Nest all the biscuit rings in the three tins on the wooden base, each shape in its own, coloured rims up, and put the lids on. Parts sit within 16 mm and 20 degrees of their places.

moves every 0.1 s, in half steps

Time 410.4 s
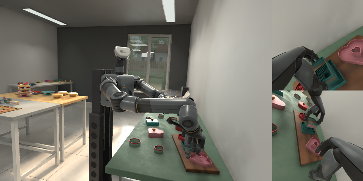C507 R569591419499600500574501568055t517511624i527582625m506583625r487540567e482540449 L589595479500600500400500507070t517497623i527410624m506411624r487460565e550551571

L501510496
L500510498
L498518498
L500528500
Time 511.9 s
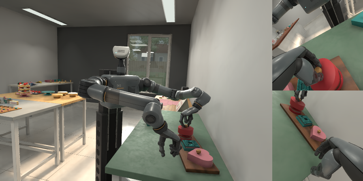C507 R541591417499600500596501529033t516522623i526571625m506571625r487540567e441525444 L591589511500600500599500513015t517469623i525439625m506437625r486457556e590549594

R498498500 Lt501487496i499507498m500508497
L500498502t501489496i500506498m500506497
Lt501490497i500505498
Lt501491498m500505498
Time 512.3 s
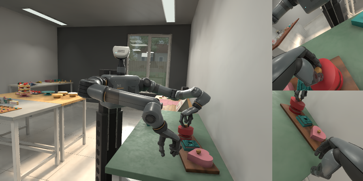C507 R541591417499600500596501529033t516522623i526571625m506571625r487540567e441524444 L591589511500600500599500513015t517470623i525439624m506437624r486457556e590549594

Lt501489497m500506498
L500500500t502486496i500506498m500507497
L501504504
L501510506
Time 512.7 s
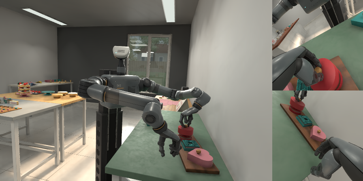C507 R541591417499600500596501529033t516522623i526571625m506571625r487540567e441524444 L591590512500600500599500513015t517470623i525439624m506437624r486457556e590549594

L501514504
L500518502
L500524500
L500528500
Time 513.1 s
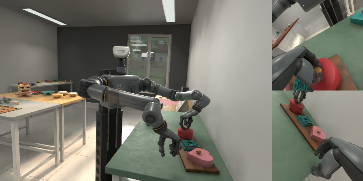C507 R541591417499600500596501529033t516522623i526571625m506571625r487540567e441524444 L591595512500600500599500513015t517470623i525439624m506437624r486457556e589551594

L500532500
L500532500
L500524502
L500512500
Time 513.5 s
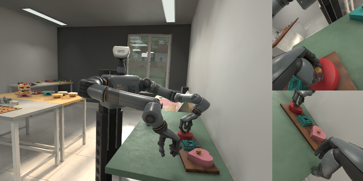C507 R541591417499600500596501529033t516522623i526571625m506571625r487540567e441524444 L591601512500600500599500513015t517470623i525439624m506437624r486457556e588553594

L498504500
hold
hold
hold
R500500532500498500500 L500502500500498500500t500493498i500503499m500504499
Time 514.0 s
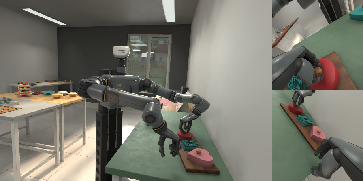C507 R541591417499600500596501529033t516522623i526571625m506571625r487540567e441524444 L591601512500600500599500513015t517470623i525439624m506437624r486457556e588553594

R499502566500494500500 Lt500501500i500501500m500501500
R499502599500484500500 Li500499500m500499500
R502502619500478500500e484488500 L502498502t500501500i500498500m500498500
R503504632502474500500e492484501 L502484500t500501500i500497500m500497500
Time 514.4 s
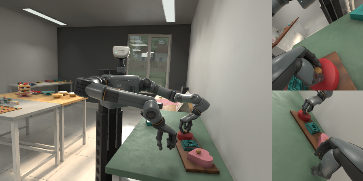C507 R541591436499600500592501539033t516522623i526571625m506571625r487540567e437522444 L591601512500600500599500514019t517472623i525438624m506436625r486457556e588553595

R501504633502474500500e502488500 L500466500500498500500t500502500i500497500m500497500
R501504633502474500500e506494501 L503460494500484500500t500506500i501493500m500494500r500501504
R501502631500472498500e518498500 L507464491500466500500t500505500i501493500r500501505
R501502631500472500500e524496501 L508476489500452500500m500496500r500501505
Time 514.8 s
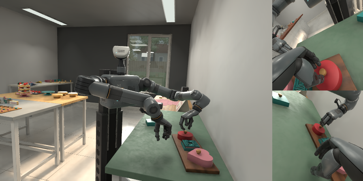C507 R541592465499600500583501556033t516522623i526571625m506571625r487540567e438520444 L592593511500600500596499527029t517476623i526431624m506430625r487458560e589551596

R501504631502474500500e536496503 L510488489498444500500r500501505
R502504633502474500500e542502504 L510494489498440500500r500501505
R501502633502474500500e552502507 L510494489498438500500r500501504
R501502631502474500500 L508496487498438500500
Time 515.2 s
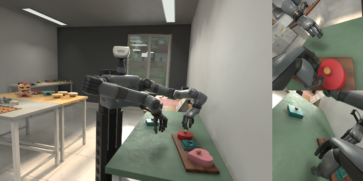C507 R542593494499600500570501572033t516522623i526571625m506571625r487540567e448520445 L594591509501600500575499566032t517477623i526429624m506429625r487459566e588549605

R501504631502474500500 L508496487498440502500
R501504631500474498500 L510498487500440502500
R501504631500474498500 L510500489500438500500e492480533
R501502631502474500500 L510500489498438500500e492480529
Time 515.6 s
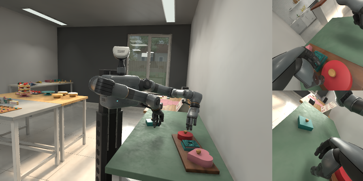C507 R542594523499600500554501584033t516522623i526571625m506571625r487540567e464522450 L596591506501600501538499593032t517478623i526429624m506429625r487460566e586546613

R501504629502474500500 L508498487498440500500e495484520
R499504629500474500500 L508500487498440500500e496494512
R501504629500474498500 L508500487498440500500e495508507
R501504631502474498500 L508502487498440500500
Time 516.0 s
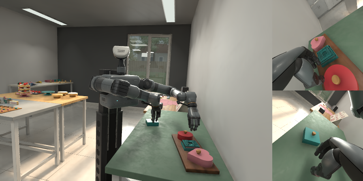C507 R542595552499600499536501593033t516522623i526571625m506571625r487540567e483524462 L598591503501600501493500600032t517478623i526429624m506429625r487460566e585545616

R501504631502474500500 L510500487498442500500
R501502629502474498500 L512504483500456500500
R502502623500476498500e563508591 L515506480500474500500
R501506601500482500500e553486590 L508504485
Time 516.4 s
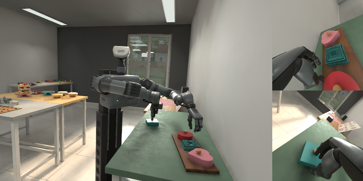C507 R543596580499600500518501598033t516522623i526571625m506571625r487540567e499528481 L601592499501600501461500592032t517478623i526429624m506429625r487460566e585550612

R502508575502490500500e535482569
R501506540502496498500
L498500500500500500500
hold
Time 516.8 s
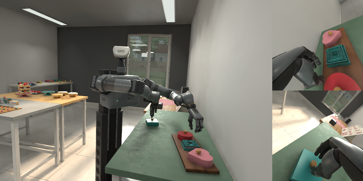C507 R543597591499600500512500599033t516522623i526571625m506571625r487540567e503526491 L601592499501600500460500592032t517478623i526429624m506429625r487460566e585551611

hold
hold
hold
L500498502
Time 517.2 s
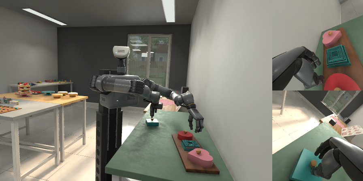C507 R543597591499600500513500599033t516522623i526571625m506571625r487540567e503526490 L601592499501600500460500592032t517478623i526429624m506429625r487460566e585551611

R500500500 L500498502
hold
hold
R502508500
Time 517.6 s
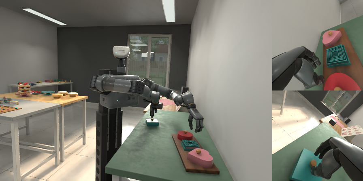C507 R543597591499600500513500599033t516522623i526571625m506571625r487540567e503526491 L601592499501600500460500592032t517478623i526429624m506429625r487460566e585551611

R504518499500498500500
R502526498
R500528500
R500524502
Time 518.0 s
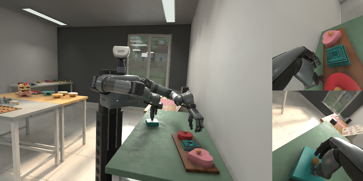C507 R543602591499600500512500599033t516522623i526571625m506571625r487540567e503528492 L601592499501600500460500592032t517478623i526429624m506429625r487460566e585550611

R500516500
R498508500
hold
hold
